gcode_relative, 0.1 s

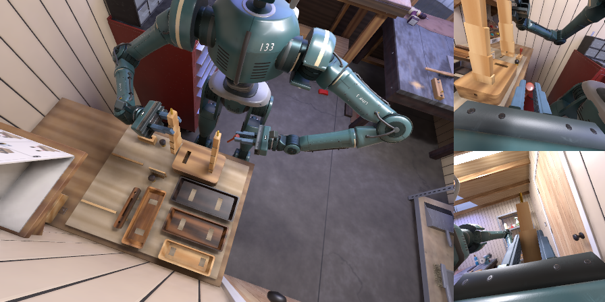R 402 -124 304, 14 91 39, 99 -11 -10, 31. L 263 68 129, 8 -97 -22, -100 -8 0, 16. Base. Camera 682 63 828, -44 -2 -90, -30 95 12

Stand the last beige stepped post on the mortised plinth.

T1 G91 G1 X-3.0 Y5.4 Z-3.1 A1.4 B-1.7 C1.3 S0.3
T2 G91 G1 X0.0 Y0.0 Z0.0 A0.0 B0.0 C0.0 S0.0
